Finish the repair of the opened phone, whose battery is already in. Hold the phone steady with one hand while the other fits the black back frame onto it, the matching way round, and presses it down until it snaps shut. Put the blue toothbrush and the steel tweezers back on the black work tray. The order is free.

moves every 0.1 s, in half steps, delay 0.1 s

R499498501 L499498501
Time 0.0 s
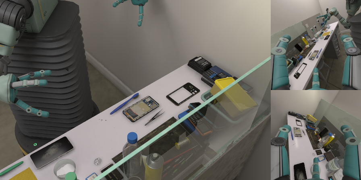C544 R429655413598517514514501401142t500418647i571541647m429541647e352703438 L497655544471507405404492529142t500582647i571459647m429459647e467625647

R499500501 L499500501
R499510501e501512499 L499510501e501514499
R499524501e501528499 L499524501e501528499
R497542500e501544499 L497542500e501546499
R497556500e500556503 L499556501e501558499
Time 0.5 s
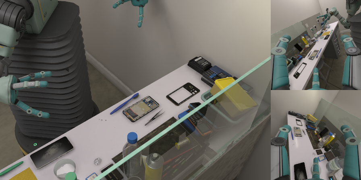C544 R429658413598517514514501401142t500418647i571541647m429541647e352705438 L497657544471507405405492529142t500582647i571459647m429459647e467626647

R497566500e499564510 L497566500e503566497
R497564503e499562507 L497564503e503564497
R497560503e500560503 L497560503e501562499
R497556503e501560499 L497556503e501560499
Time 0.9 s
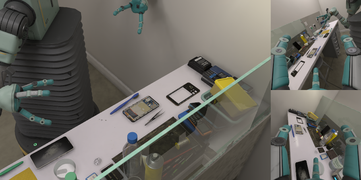C544 R429667413598517514513502401142t500418647i571541647m429541647e351713440 L497666544471507405405492529142t500582647i571459647m429459647e467635646

R499556501e501560499 L499556501e501560499
R499558501e501560499 L497558500e503560497
R499558501e501560499 L497558500e503562497
R499558501e501560499 L497558500e501562499
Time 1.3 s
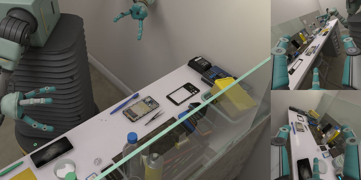C544 R429676413598517514514501401142t500418647i571541647m429541647e351722440 L497675544471507405404492529142t500582647i571459647m429459647e467644647

R497556500e500560497 L499556501e501560499
R497558500e501560499 L499558501e501562499
R497556500e501560499 L499558501e501562499
R499556501e501560499 L499556501e501560499
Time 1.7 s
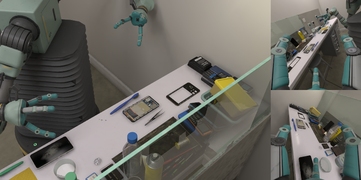C544 R428686413598517514514501401142t500418647i571541647m429541647e351733440 L497685544471507405404492529142t500582647i571459647m429459647e467655646

R499554501e501558496 L499554501e501558499
R499546501e504556490 L499546501e500554500
R499534501e504544487 L497534500e500544500
hold
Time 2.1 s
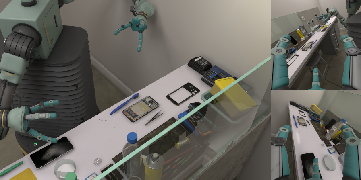C544 R429694413598517514514501401142t500418647i571541647m429541647e352742439 L497693544471507405405492529142t500582647i571459647m429459647e467663646

hold
hold
L499500501
hold
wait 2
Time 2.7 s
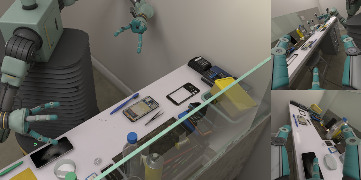C544 R429695413598517514514501401142t500418647i571541647m429541647e352743438 L497694544471507405404492529142t500582647i571459647m429459647e467665647

R507486501506492503500t500506500i495497500m505497500
R516472504510484507500t500512500i490494500m510494500
R526454505516476510500t500511500i490494500m510494500
R533442509520472514500t500509499i491495499m509495499
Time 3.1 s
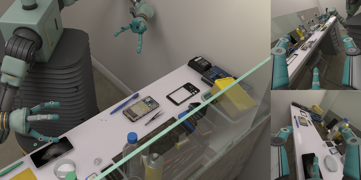C544 R430693413597518518518504402130t500427647i563537647m437537647e352742436 L497694544471507405404492529142t500582647i571459647m429459647e467665647

R537434513523468516500t500506500i491495500m509495500
R541426517526464522500t500505500i490495500m510495500
R543426522527462523500t500506500i490494500m510494500
R543424524529462525500t500507500i490494500m510494500
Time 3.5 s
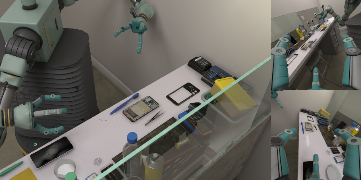C544 R435684415590523536533518407108t500435647i552530647m448530647e356732422 L497694544471507405405492529142t500582647i571459647m429459647e467665647

R543428527530462523500t500508500i490494500m510494500
R542430529532464525500t500508500i490494500m510494500
R542432532533464523500t500508500i490494500m510494500
R542434534533464523500t500508500i490494500m510494500
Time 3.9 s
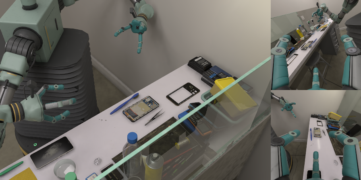C544 R442674419578527557546537419084t500445647i541523647m459523647e364718410 L497694544471507405405492529142t500582647i571459647m429459647e467665647

R545436537534464522500t500509500i489494500m511494500 L497498503
R548436540537466522500t500511500i489494500m511494500
R549440544540468519500t500512500i489494500m511494500e557444472
R553440548541470517500t500512500i490494500m510494500
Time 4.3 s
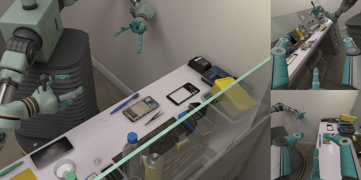C544 R448665425562523575554556437057t500456647i528517647m472517647e371706402 L497694544471507405404492529142t500582647i571459647m429459647e467665647

R555444555544472517500t500512500i495497500m505497500
R559446562546474516500t500513500i496497500m504497500
R560450571547478517500i499499500m501499500
R563454579549482519500t500507497i488493495m512493495
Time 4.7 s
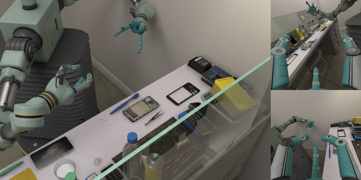C544 R458655435547508588556574463034t500473647i521512647m479512647e381698399 L497694544471507405404492529142t500582647i571459647m429459647e467665647

R564458586549484521500t500503500i499499500m501499500
R566464593549488524500t500507497i491495496m508495496
R567468597547490529500t500513496i487492493m513493493
R569470602545492531500t500500501i501501500m499501500
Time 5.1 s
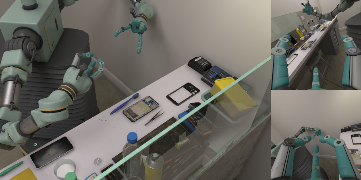C544 R468649448540492591548587487014t500482644i511506643m488506643e388697399 L497694544471507405405492529142t500582647i571459647m429459647e467665647

R575472607540494536500i508505504m492505504
R580472610538494539500
R589472613531496543500
R596470611524498545500
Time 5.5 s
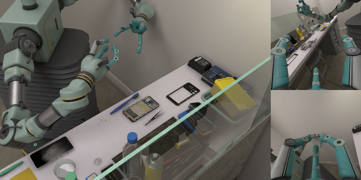C544 R478646461539482590532594505027t500478646i518510646m482510646e396697400 L497694544471507405405492529142t500582647i571459647m429459647e467665647

R602472608514500546500
R603474604504502548500
R601480597495506548500
R597486587487510548500
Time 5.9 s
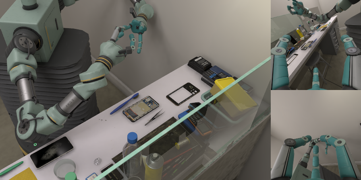C544 R493642477542485589509599512029t500477647i519511647m480511647e412693403 L497694544471507405405492529142t500582647i571459647m429459647e467665647

R584496574480512547500
R571504562474516547500
R558514550470518546500
R545520540469520545500
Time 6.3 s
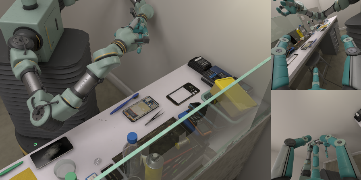C544 R507643489549508587482598502029t500477647i519511647m480511647e428677408 L497694544471507405405492529142t500582647i571459647m429459647e467665647

R532528530468522542500
R522532524467524540500
R510538515467526538500
R502544510464526535500
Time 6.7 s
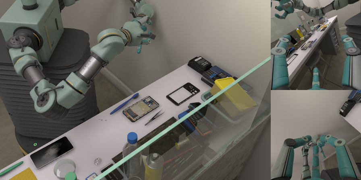C544 R512649493554532578461591489029t500477647i519511647m480511647e432666410 L497694544471507405405492529142t500582647i571459647m429459647e467665647

R493550504464528532500
R486554498461528529500
R480560489460530528500
R476564482460530525500
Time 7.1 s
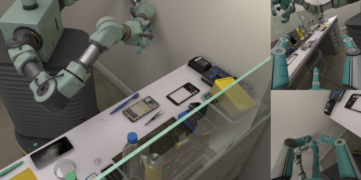C544 R511657493556552564446582481029t500477647i519511647m480511647e433660412 L497694544471507405405492529142t500582647i571459647m429459647e467665647

R471570475458530524500
R468574467458530521500
R465582458457530519500
R461586451457530517500
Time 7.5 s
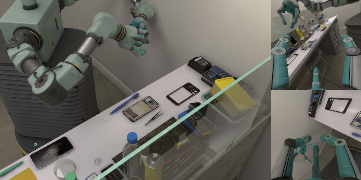C544 R507668488557570543434570474029t500477647i519511647m480511647e433654413 L497694544471507405405492529142t500582647i571459647m429459647e467665647

R456594444455530515500
R450598436455530515500
R445602431455530515500
R440602429456528514500
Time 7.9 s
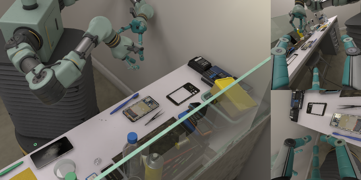C544 R500684478555582513423556470029t500477647i519511647m480511647e431651412 L497694544471507405405492529142t500582647i571459647m429459647e467665647

R439596431461526512500
R439588436465522511500
R444576443470520508500
R448564453476516508500
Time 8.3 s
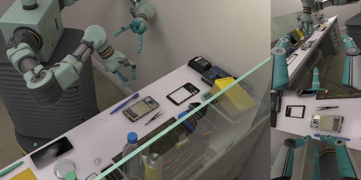C544 R491699467551586491416546471029t500477647i519511647m480511647e429651410 L497694544471507405405492529142t500582647i571459647m429459647e467665647

R462542467
R476524482492506503500
R488508492496502502500
hold
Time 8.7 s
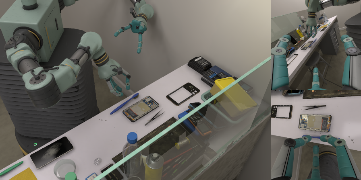C544 R487704463548586483414543472029t500477647i519511647m480511647e428652410 L497694544471507405405492529142t500582647i571459647m429459647e467665647

R497498500
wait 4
R496494502
hold
hold
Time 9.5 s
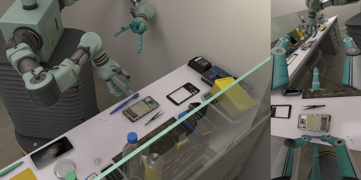C544 R487704463548586482414542471029t500477647i519511647m480511647e428652410 L497694544471507405405492529142t500582647i571459647m429459647e467665647

hold
hold
R506518497500502506500
R514538494502502513500
R520554491502502518500
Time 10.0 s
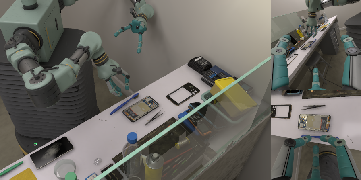C544 R486704463548586482414542471029t500477647i519511647m480511647e428652410 L497694544471507405405492529142t500582647i571459647m429459647e467665647

R522558491502502521500
R518554493503502520500
R513548495502502518500
R507538496e516510510
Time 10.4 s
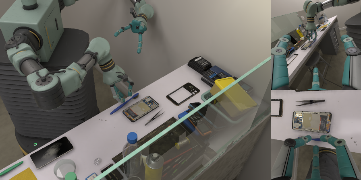C544 R489713461539591483410533473029t500477647i519511647m480511647e431656411 L497694544471507405404492529142t500582647i571459647m429459647e467665647

R503532497t500504500i496498500m504498500e510512504
R501522499t500505500i495497500m505497500e507508504
R499514501t500505500i495497500
R497510503t500505500i495497500m505497500
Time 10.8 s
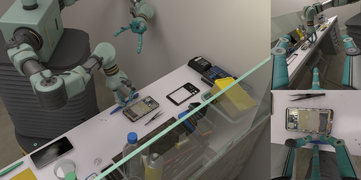C544 R490719461534593483408529474024t500480647i517510647m483510647e433658412 L497694544471507405405492529142t500582647i571459647m429459647e467665647

R496508504t500505500i495497500m505497500
Rt500505500i495497500m505497500
Rt500505500i494497499m501499499
Rt500505500i493497499
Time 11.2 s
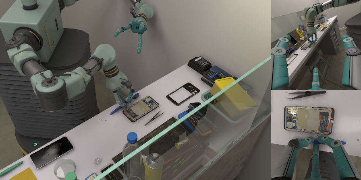C544 R490720461534592483408529474012t500486647i513506648m488507647e433658412 L497694544471507405405492529142t500582647i571459647m429459647e467665647

Rt500506500i492497499
Rt500506500i492497499
Rt500503498i494499497m503498499
Rt500506496i490497494m509495496
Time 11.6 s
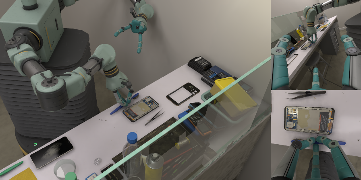C544 R491720461534592483408529474008t500490648i510504649m487508647e433658412 L497694544471507405405492529142t500582647i571459647m429459647e467665647

hold
Rt500507497i490497495m509495496
Rt500507497i490496495m510494496
Rt500508496i489496494m511494495
Rt500509496i488495494m512493494
R497494500t500509495i487495493m513493493
R497486500t500510495i486495492m514492492
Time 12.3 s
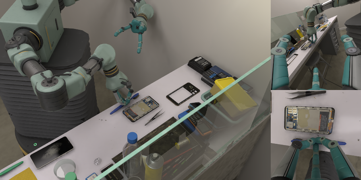C544 R490720461534592483408529474003t500492646i507502646m488507647e433658412 L497694544471507405405492529142t500582647i571459647m429459647e467665647

R497474500t500510494i485494491
R497464500t500506497i490497495m507496496
R497466500t500505498i492498496m505497498
hold
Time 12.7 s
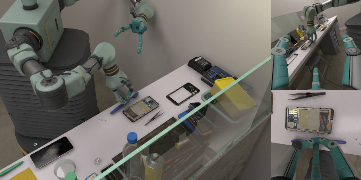C544 R490718461534593483408529474000t500493646i507502646m491505645e433657412 L497694544471507405405492529142t500582647i571459647m429459647e467665647

hold
R500494500
hold
hold
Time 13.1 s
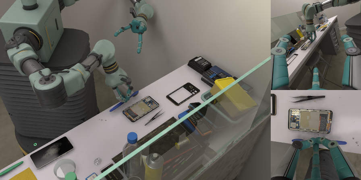C544 R490715461534593483408529474001t500493646i507502647m491506646e433656412 L497694544471507405405492529142t500582647i571459647m429459647e467665647

R505480486
R515464470500502500500
R535452440499504499500
R557454417
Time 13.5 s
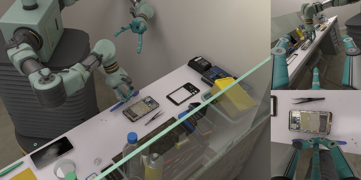C544 R492713459534592483408529474001t500493646i507502647m491506646e431654411 L497694544471507405405492529142t500582647i571459647m429459647e467665647

R575464398499504499500
R587474389500506497500
R591486385
R592494383498506496500
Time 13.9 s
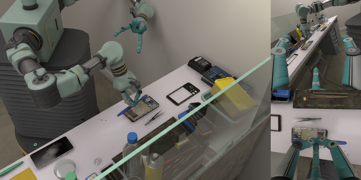C544 R501708447534592482408529475001t500493646i507502647m491506646e429654410 L497694544471507405404492529142t500582647i571459647m429459647e467665647

R595504383
R594512387497506497500
R588522393497504497500
R581530403497504497500
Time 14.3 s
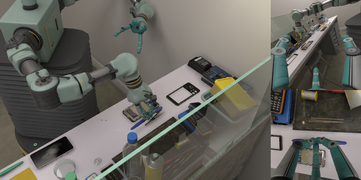C544 R515708429534592481407530478001t500493646i507502647m491506646e431656411 L497694544471507405404492529142t500582647i571459647m429459647e467665647

R566534419498504496500
R552534437
R539530454
R528528468
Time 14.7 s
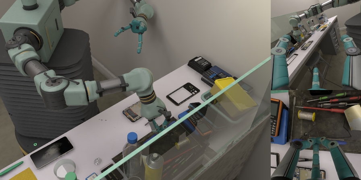C544 R527714415535592480407531480001t500493646i507502647m491506646e437660415 L497694544471507405404492529142t500582647i571459647m429459647e467665647

R519522477
R512518484i492497496
R508508488499500499500t500501498i496500497m502498498
R506500494t500494499i504504499m497501499
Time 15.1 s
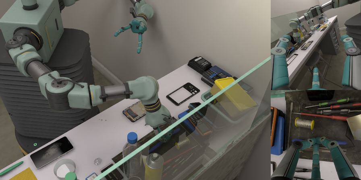C544 R530717411535591480407531480001t500493646i507502647m491506646e439663416 L497694544471507405404492529142t500582647i571459647m429459647e467665647

Rt500489500i509507500m493503500
R500496500t500490501i509507501m493504501
hold
Rm498501501
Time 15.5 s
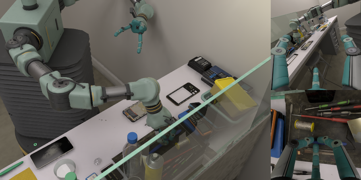C544 R531718411535591479407531480016t500483646i513507646m486508646e440663416 L497694544471507405404492529142t500582647i571459647m429459647e467665647

hold
hold
R493476507501504499500
R488456513504510496500t500496500i503502500m497502500
R482434524508522491500t500488500i510506500m490506500
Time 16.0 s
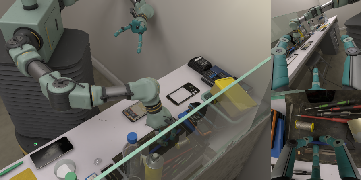C544 R531717411535591479407532481022t500481647i517510647m484509647e439662416 L497694544471507405405492529142t500582647i571459647m429459647e467665647

R477424533514532488500t500480500i517510500m483510500
R471420545519538485500t500475500i522513500m478513500
R469422550521542484500t500473500i524514500m476514500
R466428556522544483500t500473500i525514500m475514500
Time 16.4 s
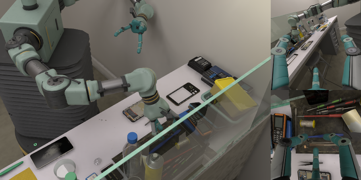C544 R529708415537591480407537494057t500462647i531518647m469518647e437658414 L497694544471507405405492529142t500582647i571459647m429459647e467665647

R463432562522544483500t500473499i525514499m475514499
R462436566524544484500t500473499i525514499m475514499
R459440569524544484500t500483500m482510499
R461448573525544485500
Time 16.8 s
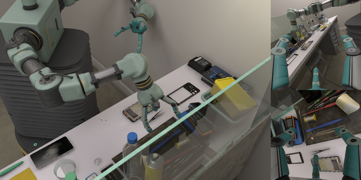C544 R524698423541589481412544519127t500428647i562535647m439535647e433655412 L497694544471507405405492529142t500582647i571459647m429459647e467665647

R459454577524544484500t500496500
R459466580525544485500t500498500
R461476582525544485500
R468498577525542485500t500501500e507502504
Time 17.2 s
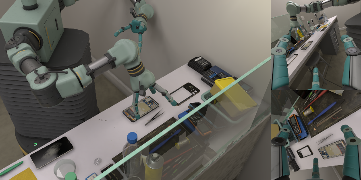C544 R518691434544588482424547544142t500417647i571541647m429541646e431653412 L497694544471507405405492529142t500582647i571459647m429459647e467665647

R478516567524538487500
R486522547517526491500
hold
hold
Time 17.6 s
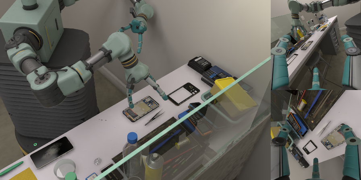C544 R514692445547587484438546564142t500418647i571541647m429541646e432654412 L497694544471507405405492529142t500582647i571459647m429459647e467665647

hold
hold
hold
hold
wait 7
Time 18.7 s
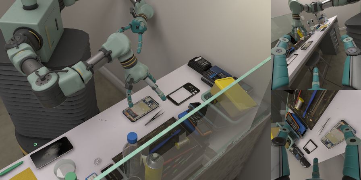C544 R514693446547587484440545566142t500418647i571541647m429541646e432654412 L497694544471507405405492529142t500582647i571459647m429459647e467665647

hold
R499504499t500504500i496498500m504498500
R498510496501502501500t500512500i489494500m511494500
R498518493m511494500
R500522492502500504500t500510500i491495500m510495500
R498526490502500504500t500506500i491495500m510495500
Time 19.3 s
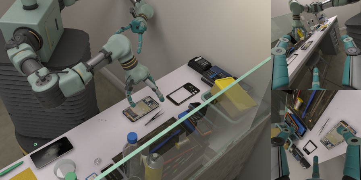C544 R514695445546587484440544567122t500431647i560534647m440534647e432655412 L497694544471507405405492529142t500582647i571459647m429459647e467665647

R498530490502500504500t500505500i490494500m510494500
R498532490502500504500t500505500i490495500m510494500
R498534493502500504500t500506500i490495500m510494500
R498534493502500504500t500507500i490494500m510494500
